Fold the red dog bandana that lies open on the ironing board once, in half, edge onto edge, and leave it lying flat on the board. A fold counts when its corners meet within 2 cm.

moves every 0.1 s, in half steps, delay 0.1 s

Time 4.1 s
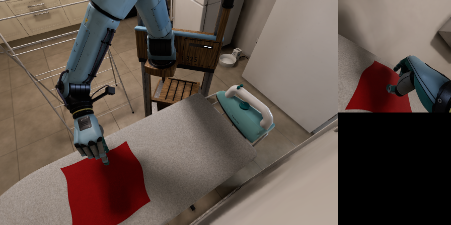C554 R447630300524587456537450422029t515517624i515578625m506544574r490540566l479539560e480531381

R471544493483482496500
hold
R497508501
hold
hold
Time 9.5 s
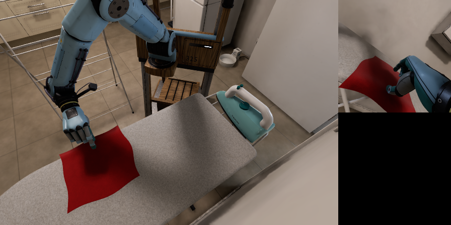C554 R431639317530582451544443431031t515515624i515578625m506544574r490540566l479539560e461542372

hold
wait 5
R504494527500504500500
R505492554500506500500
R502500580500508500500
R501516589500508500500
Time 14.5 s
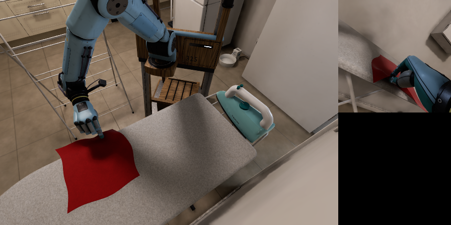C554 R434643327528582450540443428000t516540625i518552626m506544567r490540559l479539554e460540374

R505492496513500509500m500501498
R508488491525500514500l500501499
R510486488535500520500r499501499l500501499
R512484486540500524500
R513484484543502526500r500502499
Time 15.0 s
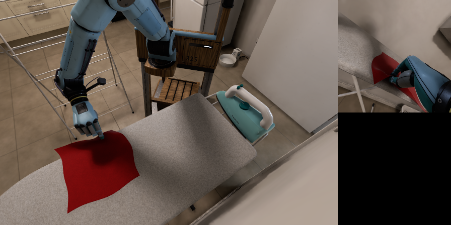C554 R435642325521590463544457421000t516541625i518553626m506545564r490541558l478541552e467537376

R514484483543502526500e580472521
R514482478543500526500
R516484475543500526500
R518482473542500527500
R520484470542500527500
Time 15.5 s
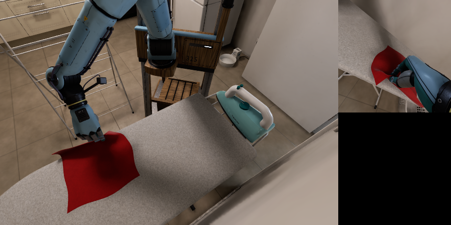C554 R437640322503600496549495413000t516542625i518554626m506545564r490543557l478541552e485531380

R523484465543500526500
R532484451538500522500
R543484437528500519500
R551488426517500511500
R554494421505500503500
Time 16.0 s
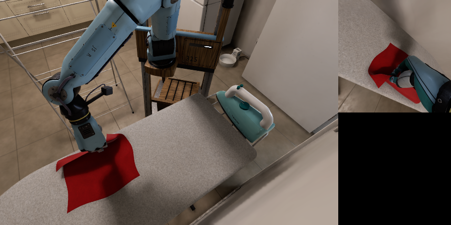C554 R442637313489597520548523415000t515542624i518554626m506545564r490543557l478541552e497534376

R553502420
R553512420
R550522423505500503500
R545532431517500511500
R536534445525500516500
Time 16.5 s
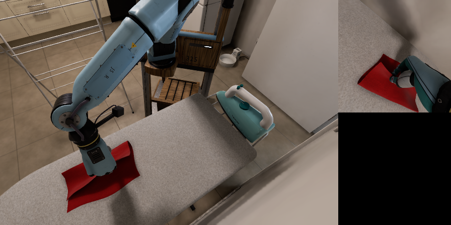C554 R453640295487596524547528416000t515542624i518554626m506545564r490543557l478541552e505544366

R524530463528502519500
R513522480527502518500
R508516491523500515500
R502508497517500511500
R503504499511500505500
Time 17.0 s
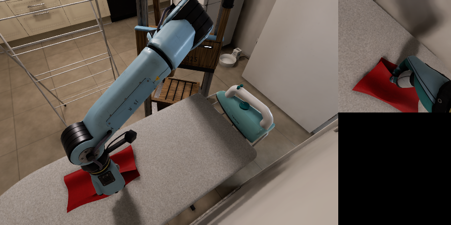C554 R456645290477588541543547423000t515542624i518554626m506545564r490543557l478541552e511555358

hold
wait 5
R499496502
R500496500t500505498i500491497m500499502r500499502l501500502
R499494497t500499500i499498499m500500506r500497504l501499504
R502494497t500498500i499499499m500500506r500499504l501498506
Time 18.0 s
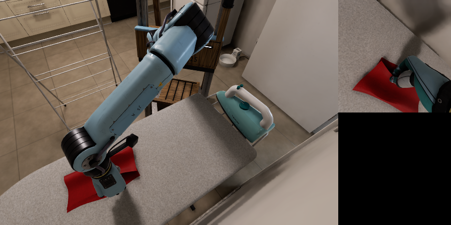C554 R456645290476587544542550424000t515542624i517554626m506544565r490542557l478541552e512557356

R503492495t501495500i499503499m500500506r500499503
R505490492t501499500i500500499m500499505r500500502l500499504
R508486488t501496499i499503499r500500502l500500502
R510480485t501498500i500502500r500500502
R513472480t500495500i499505500r500500502
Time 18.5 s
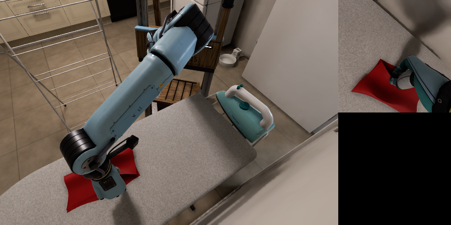C554 R457644288476587544542550424000t515538624i516556625m506543574r490540563l479539559e512558356

R514462478498500499500t500498500i500503500r500500502
R505442482491500496500t499495500i499506500
R488422490482500491500t500498500i500502500
R456408498474500485500t500495500i499505500
R425406506469500482500t500498500i499502500
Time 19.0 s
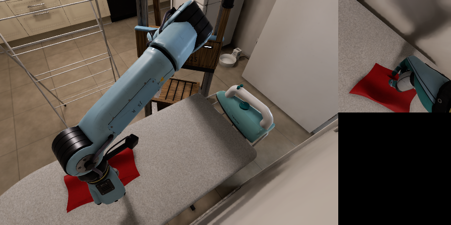C554 R458633284478590538544544421005t515532624i516561625m506543574r490541565l479539559e508553359

R397418511470500483500t500495500i499506500
R379430517472500484500t500498500i500502500
R371446518475500486500t500495500i500505500
R370456520479500489500t500498500i500502500
R383468519482500491500t500495500i499505500
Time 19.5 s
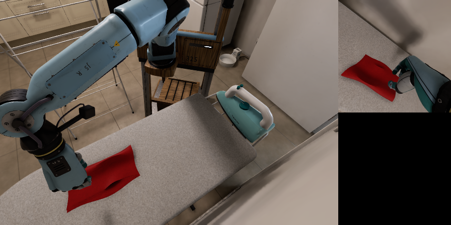C554 R439620285488597521547524415012t515528624i515566625m506543574r490541565l479539559e494546363

R403478517486500493500t500493500i499507500
R439486513t500491500i500509500
R468492508
hold
hold
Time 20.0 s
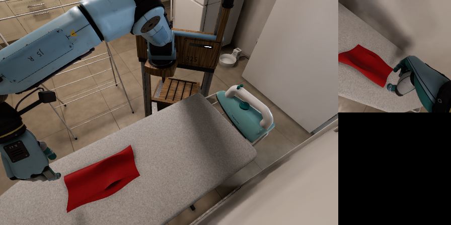C554 R421615288493599512548514413026t515518624i515576625m506543574r490541565l479539559e480546363

hold
hold
hold
R501498503
hold
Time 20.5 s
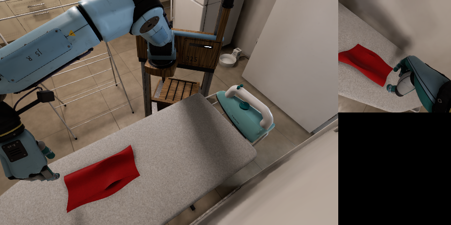C554 R420615288493599512548514413028t515517624i515577625m506543574r490541565l479539559e480546363

hold
hold
hold
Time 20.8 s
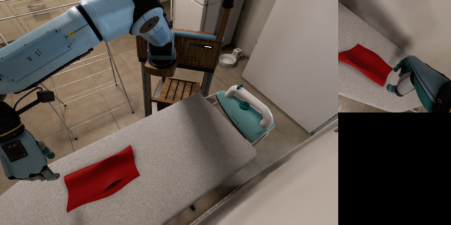C554 R420615288493599512548514413028t515517624i515577625m506543574r490541565l479539559e480546363

hold
hold
R502496501
done
